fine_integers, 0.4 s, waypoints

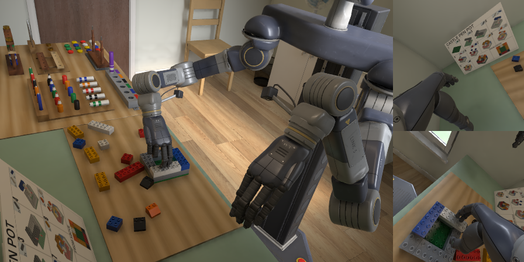R 459 -227 78, -3 -8 -100, 23 97 -9, 49, tips 15 21 124, 25 86 127, 6 83 129, -10 40 66, -22 39 59. L 548 186 287, 0 0 -100, -100 0 0, 96, tips 15 12 123, 21 -106 124, 4 -106 125, -13 -107 122, -28 -104 102. Base. Camera 962 393 718, -61 -57 -55, -74 67 12
45873,-22665,7766,-3606,-31020,1330,4874,1490,2055,12392,2506,8588,12657,634,8270,12929,-996,3987,6611,-2166,3874,5935,54824,18631,28717,22204,-22206,-53,9600,1503,1198,12309,2112,-10566,12424,401,-10620,12530,-1256,-10691,12154,-2816,-10436,10223,0,0,0

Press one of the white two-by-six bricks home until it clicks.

46186,-22591,6533,-3633,-31024,1424,3972,1507,2087,12399,2397,7355,12545,654,7635,12629,-999,3989,6554,-2144,3870,5940,54700,18692,28754,22203,-22202,-26,9600,1501,1198,12309,2112,-10566,12424,401,-10620,12530,-1257,-10691,12154,-2817,-10436,10223,-15,-2,-4
